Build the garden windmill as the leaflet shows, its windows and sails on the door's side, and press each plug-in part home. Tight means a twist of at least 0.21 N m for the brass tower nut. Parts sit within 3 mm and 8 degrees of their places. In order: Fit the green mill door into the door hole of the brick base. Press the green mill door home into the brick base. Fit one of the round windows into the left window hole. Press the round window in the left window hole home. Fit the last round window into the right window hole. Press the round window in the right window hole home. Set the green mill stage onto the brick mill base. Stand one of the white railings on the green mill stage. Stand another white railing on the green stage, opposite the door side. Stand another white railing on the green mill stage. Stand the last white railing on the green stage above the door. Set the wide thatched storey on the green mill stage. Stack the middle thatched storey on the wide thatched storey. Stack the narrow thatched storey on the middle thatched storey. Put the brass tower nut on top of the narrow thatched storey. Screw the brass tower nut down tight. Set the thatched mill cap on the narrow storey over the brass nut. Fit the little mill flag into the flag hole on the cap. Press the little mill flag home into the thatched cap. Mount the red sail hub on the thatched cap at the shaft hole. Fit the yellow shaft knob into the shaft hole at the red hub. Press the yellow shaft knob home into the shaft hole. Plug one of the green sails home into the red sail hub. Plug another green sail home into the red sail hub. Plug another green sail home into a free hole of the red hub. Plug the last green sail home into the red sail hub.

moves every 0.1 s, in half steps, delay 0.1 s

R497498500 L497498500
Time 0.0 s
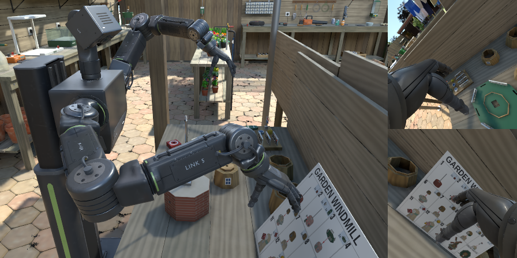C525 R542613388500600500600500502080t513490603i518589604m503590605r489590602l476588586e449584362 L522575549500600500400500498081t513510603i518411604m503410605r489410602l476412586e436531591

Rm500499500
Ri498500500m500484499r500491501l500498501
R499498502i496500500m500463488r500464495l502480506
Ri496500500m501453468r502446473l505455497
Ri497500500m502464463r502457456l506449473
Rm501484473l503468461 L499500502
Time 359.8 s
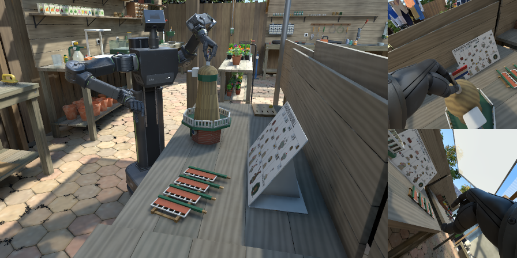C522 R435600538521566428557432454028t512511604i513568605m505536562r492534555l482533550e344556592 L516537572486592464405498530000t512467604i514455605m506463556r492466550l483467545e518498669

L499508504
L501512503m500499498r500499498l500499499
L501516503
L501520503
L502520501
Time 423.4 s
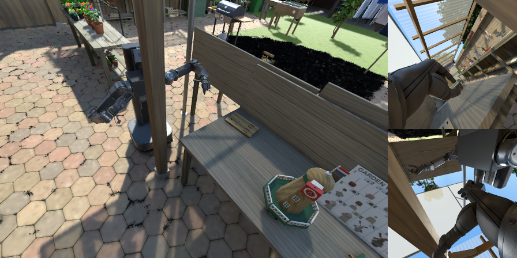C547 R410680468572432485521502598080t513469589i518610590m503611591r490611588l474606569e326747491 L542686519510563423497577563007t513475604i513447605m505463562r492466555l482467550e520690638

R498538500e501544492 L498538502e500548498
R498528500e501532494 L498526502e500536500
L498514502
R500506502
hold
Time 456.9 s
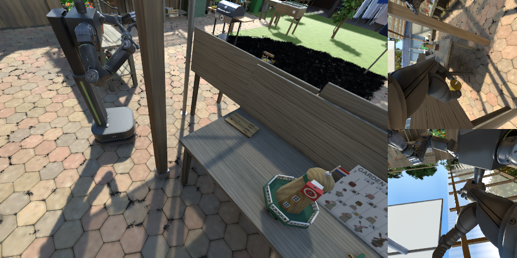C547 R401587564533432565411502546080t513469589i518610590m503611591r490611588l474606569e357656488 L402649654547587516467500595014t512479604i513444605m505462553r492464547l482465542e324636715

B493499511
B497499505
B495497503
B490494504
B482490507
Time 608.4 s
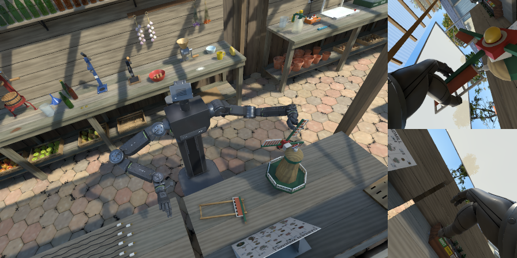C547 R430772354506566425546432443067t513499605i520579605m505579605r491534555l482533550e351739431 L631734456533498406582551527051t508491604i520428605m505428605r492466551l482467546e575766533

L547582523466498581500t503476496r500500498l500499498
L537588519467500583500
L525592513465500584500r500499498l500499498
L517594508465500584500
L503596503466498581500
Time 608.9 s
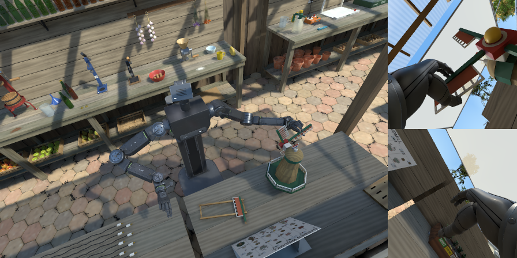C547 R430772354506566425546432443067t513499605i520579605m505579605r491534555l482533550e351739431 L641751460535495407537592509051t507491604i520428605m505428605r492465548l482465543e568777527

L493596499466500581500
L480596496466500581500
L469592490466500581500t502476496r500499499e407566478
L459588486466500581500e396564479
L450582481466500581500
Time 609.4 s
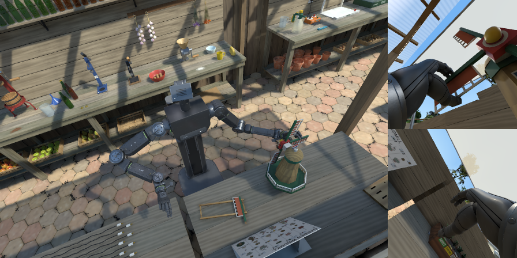C547 R430772354505566425546432443067t513499605i520579605m505579605r491534555l482533550e351739431 L639771459539494408480597485051t506491604i520428605m505428605r492464547l481465543e553790523

L439574477467500583500
L431566474466500581500
L424556473466500581500
L418546469465500579500
L415534468467500578500
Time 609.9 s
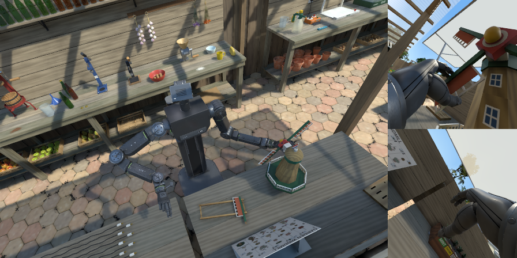C547 R430772354505566425546432443067t513499605i520579605m505579605r491534555l482533550e351739431 L626786454542496409430563465051t506491604i520428605m505428605r492464547l481465543e530801519

L415522468468500576500
L426512472472500565500
L442504478477500552500
L463500486488502532500
hold
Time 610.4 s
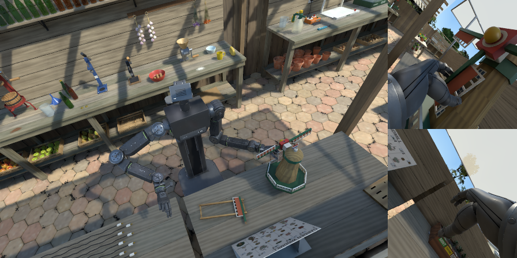C547 R430773354506566425546432443067t513499605i520579605m505579605r491534555l482533550e351739431 L611790447544499410411515456051t506491604i520428605m505428605r492464547l481465543e507803511

L496500500
L501500502500500500500t501476496m501512498
hold
hold
L499500503499500498500
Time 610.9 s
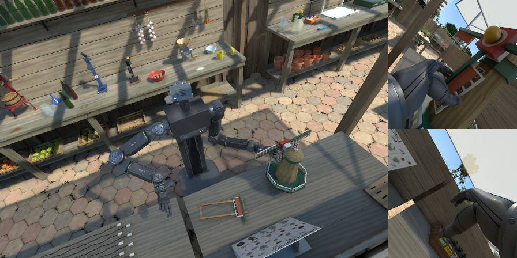C547 R430772354506566425546432443067t513499605i520579605m505579605r491534555l482533550e351739431 L610790447543500410410511457051t506491604i520428605m505428605r492464547l481465543e505803510

Lt500488499i500506500m500506499
Lt499500500i500501500m500501500
Lt500501500i500499500m500499500
L501498502t500501500i500498500m500498500
Lt500501500i500498500m500498500
Lt500502500i500497500m500497500
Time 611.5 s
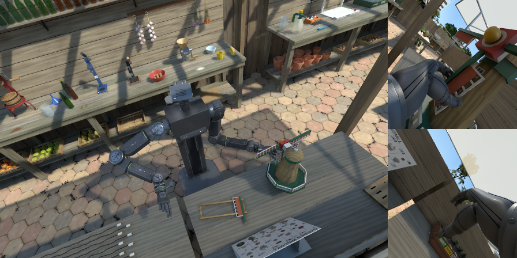C547 R430773354506566425546432443067t513499605i520579605m505579605r491534555l482533550e351739431 L610790447543499410410511457055t506493604i520426605m505426605r492464547l481465543e505803510

Lt503508500i500494500m500493500r500501503l501502502
Lt504507500i500496500m500495500l500501502
Lt505505500m500498500r500502506l500502505
Lr500500503l500501504
Lt503500500r500500503l501500502
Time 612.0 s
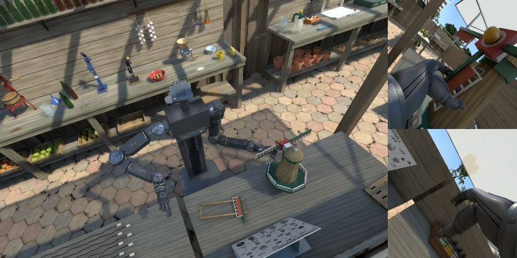C547 R430773354506566425546432443067t513499605i520579605m505579605r491534555l482533550e351739431 L610790447543499410410511457067t510501604i520421605m505420605r492466552l482467546e505803510

Lr500500502l501500501
Ll500500501
Lr500500502
Lr500500501l500500502
hold
Lr500501501
hold
L503500503
L503502503
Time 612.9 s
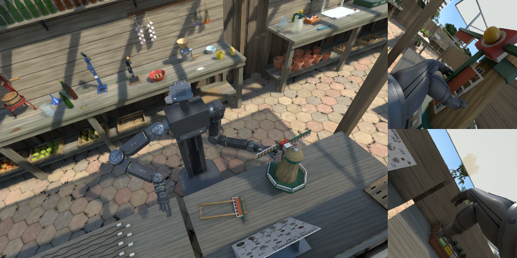C547 R430773354506566425546432443067t513499605i520579605m505579605r491534555l482533550e351739431 L610790447543499410410511457067t513500604i520421605m505421605r492466555l482467550e505803510

hold
hold
hold
L489500529
L475500557
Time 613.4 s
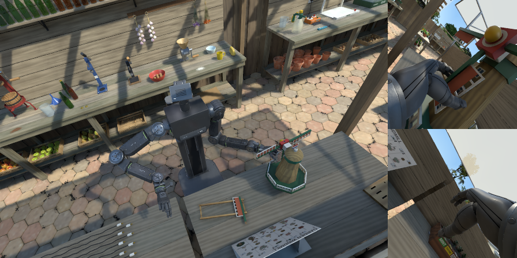C547 R430773354506566425546432443067t513499605i520579605m505579605r491534555l482533550e351739431 L610791447543499410410511457067t513500604i520421605m505421605r492466556l482467550e505803510

L460500592
L451498612
L448498624
L451500625
L458500611
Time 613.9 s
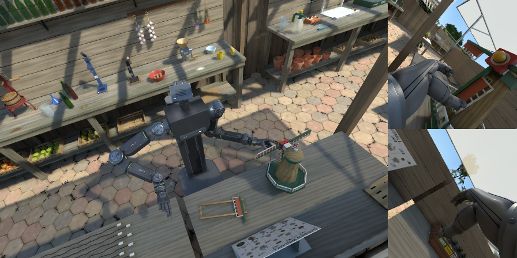C547 R430772354506566425546432443067t513499605i520579605m505579605r491534555l482533550e351739431 L601791467543500410411511457067t513500604i520421605m505421605r492466556l482467550e497800527

L467500592
L479500560
L490500531
hold
hold
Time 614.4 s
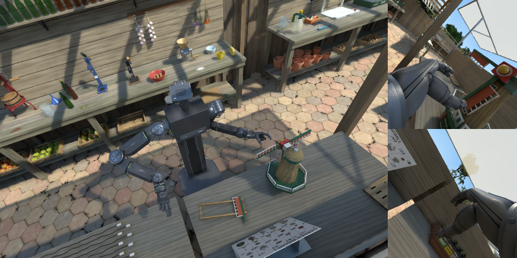C547 R430772354506566425546432443067t513499605i520579605m505579605r491534555l482533550e351739431 L596791481543499410410511457067t513500604i520421605m505421605r492466556l482467550e490792543

hold
hold
B500499497
B500495490
B499489478
B499483466
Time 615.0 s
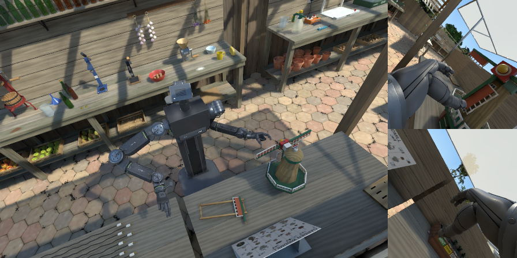C547 R428772354505566425545432443067t513499605i520579605m505579605r491534555l482533550e349739432 L595791480542499409410511458067t513500604i520421605m505421605r492466556l482467550e489792542

B499478456
B498474446
B497470438
B497466430
B497463425
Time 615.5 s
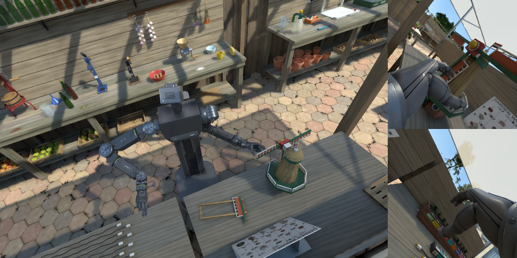C547 R390773358492566425535432436067t513499605i520579605m505579605r491534555l482533550e326739449 L576791453526499403404511474067t513500604i520421605m505421605r492466556l482467550e483792533

B497462422
B496461420
B496461420
B496462421
B497463425
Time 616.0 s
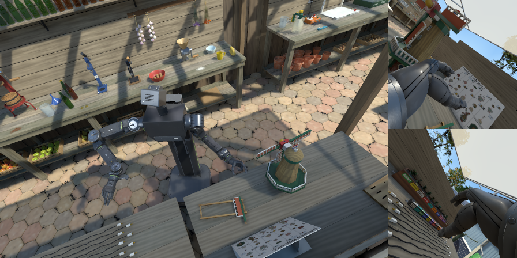C547 R330773379471566431515432429067t513499605i520579605m505579605r491534555l482533550e295739484 L536791418498499400401511502067t513500604i520421605m505421605r492466556l482467550e469792521

B497466430
B497469437
B498474445
B499478455
B499483466
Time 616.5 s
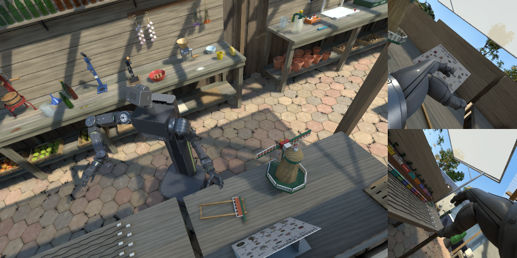C547 R285773411455566440497432427067t513499605i520579605m505579605r491534555l482533550e277739521 L494790397473499404404511526067t513500604i520421605m505421605r492466556l482467550e455792513

B499488477
B500495488
hold
hold
hold
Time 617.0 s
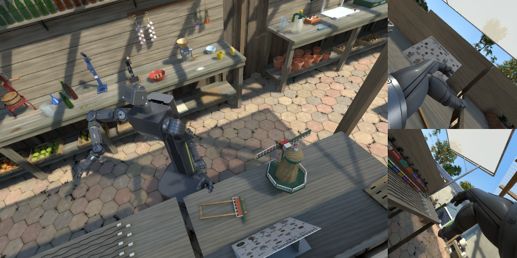C547 R273773422451566443491432428067t513499605i520579605m505579605r491534555l482533550e274739533 L481790393466499406407511534067t513500604i520421605m505421605r492466556l482467550e451792512

hold
hold
hold
hold
hold
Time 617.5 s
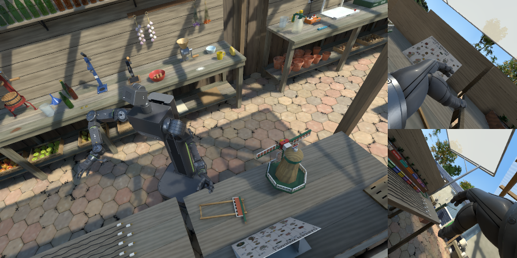C547 R274773422451566443491432428067t513499605i520579605m505579605r491534555l482533550e274739533 L481790393466499406407511534067t513500604i520421605m505421605r492466556l482467550e451792512

L516518486510496493500t500499500i500501500m500501500
L529538472520492487500
L547560453535488480500
L560574443543486474500e523528435
L571582438549482473500e538524428
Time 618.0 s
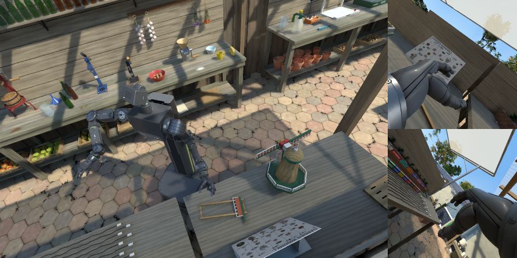C547 R274773422451566443492432428067t513499605i520579605m505579605r491534555l482533550e274739533 L485796389469510405406514532065t513500604i520422605m505421605r492466556l482467550e451795507

L578582439553480472500e552520426
L587576444556476473500e553516422
L592570450557474476500e550514416
L593564458558472478500e545508414
L594560465560470482500e543504410
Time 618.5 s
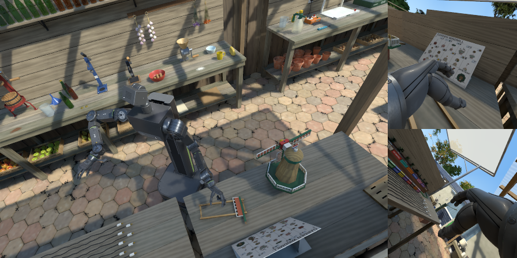C547 R274772422451566443492432428067t513499605i520579605m505579605r491534555l482533550e274739533 L501814377487548413406521526065t513499604i520422605m505421605r492466556l482467550e461799492

L593552473560470486500
L591544483559468491500e532498405
L584536493559468495500e527494404
L580532502561468499500
L570524510561468503500
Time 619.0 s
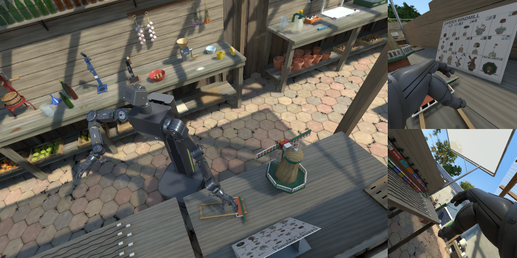C547 R274773422451566444492432427067t513499605i520579605m505579605r491534555l482533550e274739533 L520826372509580441403522514065t513499604i520422605m505421605r492466556l482467550e469799473

L562518516559468509500
L549510522559468513500
L538504527557470518500
L527498525548472518500e502474416
L519494522539478518500e464482411
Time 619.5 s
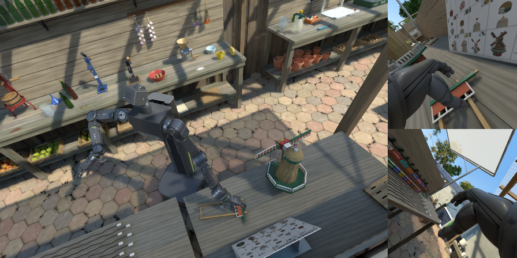C547 R274772422450566443492432428067t513499605i520579605m505579605r491534555l482533550e274739533 L533831376512597481401512500065t513499604i520422605m505421605r492466556l482467550e475794455

L509496516525486513500e455490428
hold
hold
L499500503
hold
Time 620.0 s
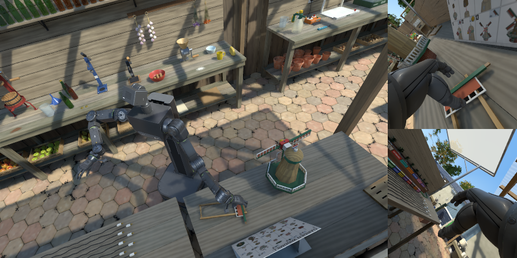C547 R274773422451566444492432427067t513499605i520579605m505579605r491534555l482533550e274739533 L535830380505600500400505491065t513499604i520422605m505421605r492466556l482467550e470792443

hold
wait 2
L499500503
hold
L499498503
hold
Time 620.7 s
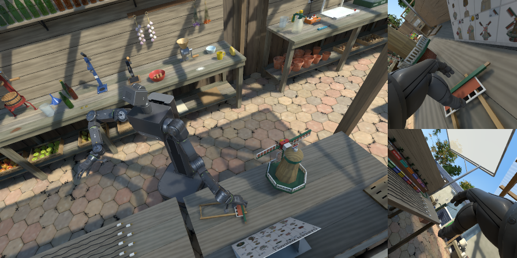C547 R274772422450566444492432427067t513499605i520579605m505579605r491534555l482533550e274739533 L535831380505600500401505491065t513499604i520422605m505421605r492466556l482467550e469792443

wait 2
L501518502e490502493
L502536504e481502487
L502548504e474502481
L501550502499498498500e474498481
L501548502e485498485
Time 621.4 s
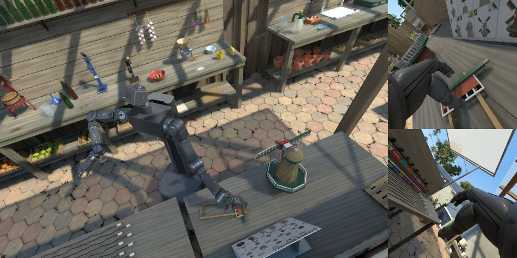C547 R274772422450566444492432427067t513499605i520579605m505579605r491534555l482533550e274739533 L535835380505600500400505491065t513499604i520422605m505421605r492466556l482467550e467792441

L501542502
L501528502500500500500
hold
hold
hold
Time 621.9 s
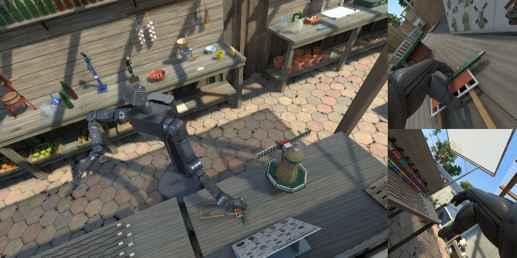C547 R274772422450566444492432427067t513499605i520579605m505579605r491534555l482533550e274739533 L535843380505600500401505491065t513499604i520422605m505421605r492466556l482467550e465792440

L501498502
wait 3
L501498502
hold
hold
Lt500494500i500507500m500505500
Lt500488500i500512500m500511500
Lt500488500i500512500m500512500
Lt500497500i500501500m500501500
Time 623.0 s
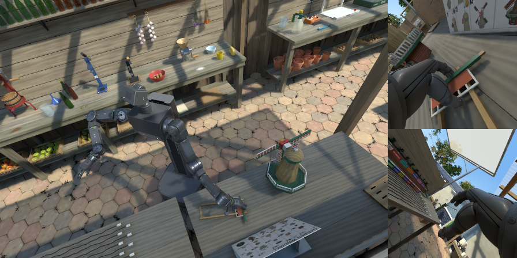C547 R274772422450566444492432427067t513499605i520579605m505579605r491534555l482533550e274739533 L535843380505600500401505491055t513495604i520428605m505426605r492466556l482467550e465792440

Lt501489500i499503500m500501499r500500498l500500499
Lt501480499i499507500m500505499l501500498
Lt501478497i499511499m500509498r500500497
Lt501478497i499513499m499511498l501500498
Li499514499r500500498l500500498
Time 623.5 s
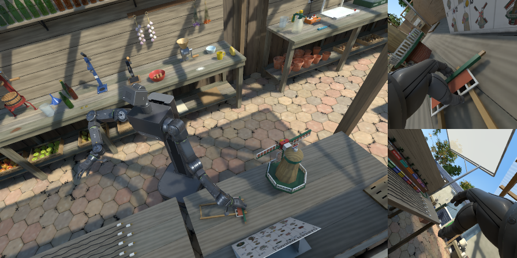C547 R274772422450566444492432427067t513499605i520579605m505579605r491534555l482533550e274739533 L535843380505600500401505491051t513491605i520428605m506428605r492466553l483467548e465792440

Lr500500498l500500498
Lr500500498l500500498
hold
Li499513499r500500498l500499498
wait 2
L501470502r500499498l500499499
L501440502499502498500e475502487
L499408507498504490500e448504482
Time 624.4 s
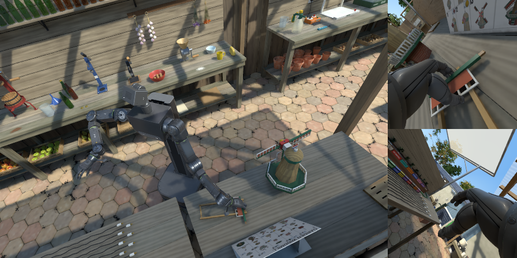C547 R274772422450566444492432427067t513499605i520579605m505579605r491534555l482533550e274739533 L535842380505600500401505491051t512492605i520429605m505428605r492466549l482466544e465792440

L495394513495506480500e428508482
L494382525495512465500r499499499l500500499e428520510
L491374535491516451500
L492370541489520441500e465540577
L489368540489522437500e483538593
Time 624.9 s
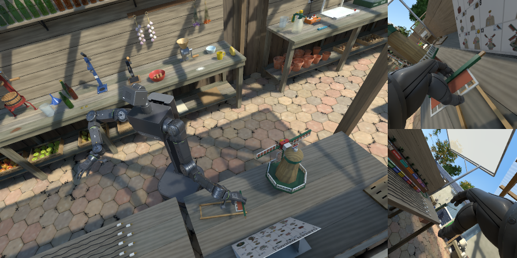C547 R274773422450566444492432427067t513499605i520579605m505579605r491534555l482533550e274739533 L535820383522598496402521497051t512492605i519429605m505428605r491465547l482465543e453795440

L487372534489526437500
L484378529491526436500
L482384523494528437500
L481388517496530436500
L482392513498532437500e528508582
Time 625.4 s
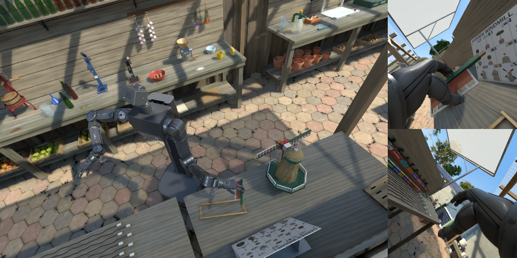C547 R274772422450566444492432428067t513499605i520579605m505579605r491534555l482533550e274739533 L533793389560578482422562509051t512492605i519429605m505428605r491465547l482465543e451801459

L482396508498532437500e536502580
L479400503501534438500
L478402499501534438500
L476406495503536439500
L477408493506536440500
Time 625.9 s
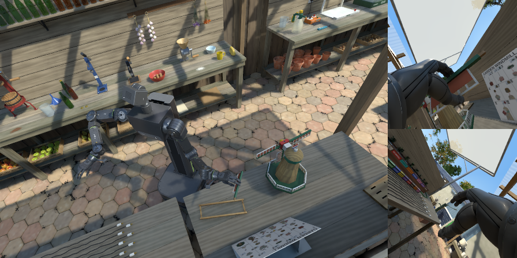C547 R274772422450566444492432428067t513499605i520579605m505579605r491534555l482533550e274739533 L530770390582546466460589523051t512492605i519429605m505428605r491465547l482465543e457802474

L475412489508536439500e568478555
L476416486511536440500e571472547
L476418485511538442500
L475418483514538443500e562472525
L473420479514538443500e558472511
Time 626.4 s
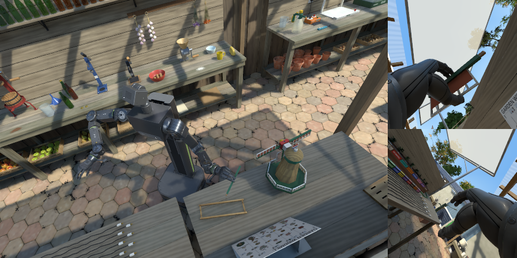C547 R274772422450566443492432428067t513499605i520579605m505579605r491534555l482533550e274739533 L525751387583512446507594533051t513492605i519429605m505428605r491465547l482465543e471797485

L472422477514536443500e556472499
L472424473517536444500e558472487
L473426470519536445500e559470476
L472426467519538445500e566464466
L471428465520538447500e572454461
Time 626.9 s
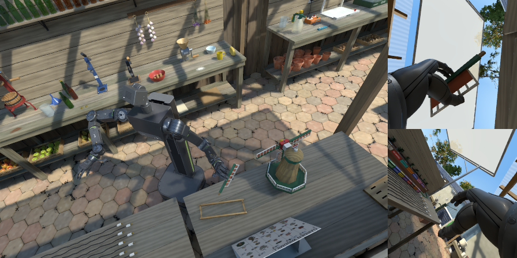C547 R274772422450566443492432428067t513499605i520579605m505579605r491534555l482533550e274739533 L518734381566489426552578535051t513492605i519429605m505428605r491465547l482465543e484791485

L467430460522538446500e580442458
L465432456522536446500e583430452
L465436452524536445500
L463438447525536447500
L461440443525536449500
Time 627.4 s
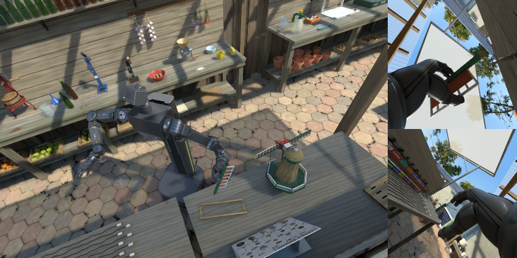C547 R274772422450566443492432428067t513499605i520579605m505579605r491534555l482533550e274739533 L511719371537482409585545526051t513492605i519429605m505428605r491465547l482465543e500778476

L457440438527536448500
L455442435527536448500e551386409
L457444434527534448500t500479497m501510499r500499500
L463450442523530454500
L468458453520524462500
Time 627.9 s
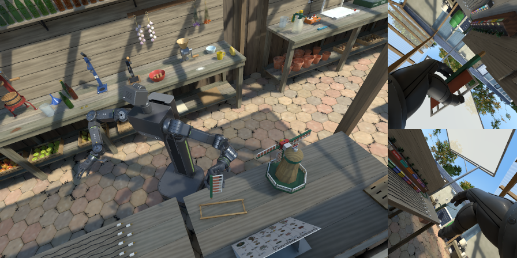C547 R274772422450566443492432428067t513499605i520579605m505579605r491534555l482533550e274739533 L501708357507492401600506506051t512492605i520429605m505428605r491465547l482465543e513756459

L479472472514516476500
hold
hold
hold
hold
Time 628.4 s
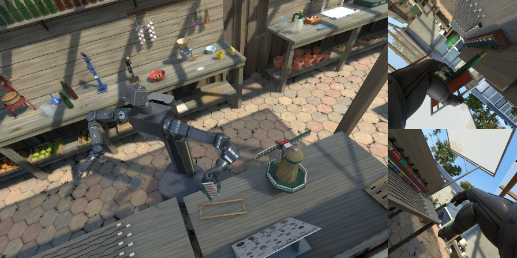C547 R274772422450566444492432427067t513499605i520579605m505579605r491534555l482533550e274739533 L496703351494502400599488494051t511492605i520429605m506428605r491464547l482465543e515742450

Lt503479497 B498502502
B492507507
B483513516
B473520524
B465527532
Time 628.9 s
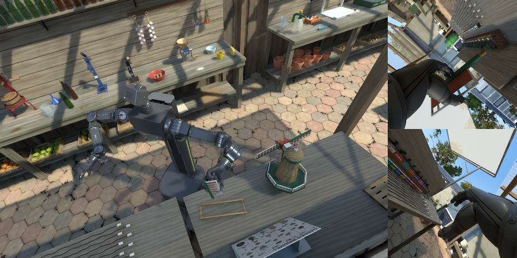C547 R279773420452566443493432427067t513499605i520579605m505579605r491534555l482533550e277738532 L502702354497502400599488497051t513492605i520429605m506428605r491464547l482465543e520743454

B458533538
B453536543
B449538546
B446540548
B446540549
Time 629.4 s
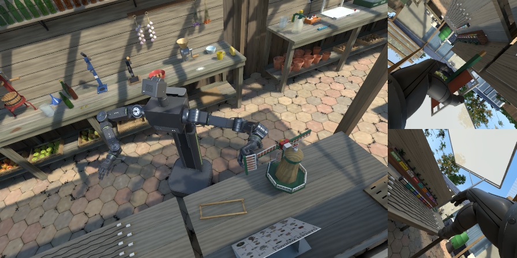C547 R318772418460566436504432427067t513499605i520579605m505579605r491534555l482533550e300738528 L549703385511502401599489511051t513492605i520429605m506428605r491464547l482465543e551743486

B447539548
B450537545
B455534541
B462530535
B469524529
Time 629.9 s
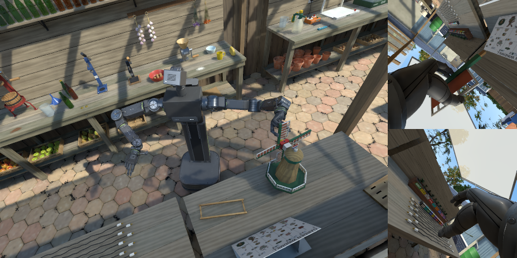C547 R364772424471566430516432429067t513499605i520579605m505579605r491534555l482533550e327739528 L598703430528501404596489527051t513492605i520429605m506428605r491464547l482465543e582742529

B477518521
B486510513
hold
hold
hold
